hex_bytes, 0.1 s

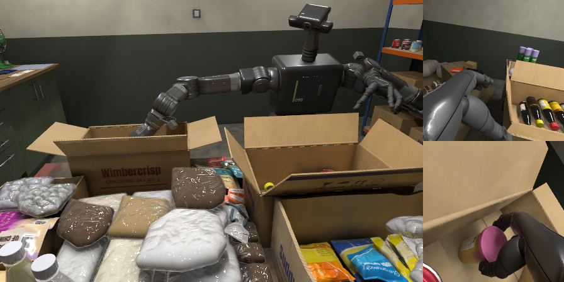R -267 482 876, -10 99 9, -84 -3 -54, 60, tips 16 8 124, 24 83 125, 7 83 125, -10 43 56, -22 42 51. L 540 298 888, -54 63 -56, -53 27 80, 96, tips 15 12 123, 21 -106 124, 4 -106 125, -13 -107 122, -28 -104 102. Camera 577, -1 42 91, 100 2 0

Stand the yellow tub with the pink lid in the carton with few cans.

7FE80080580080080087C7F27808197FD84E80C80184180D800800800800800800800800800800800800000800800800800800800800800800800800800800800800
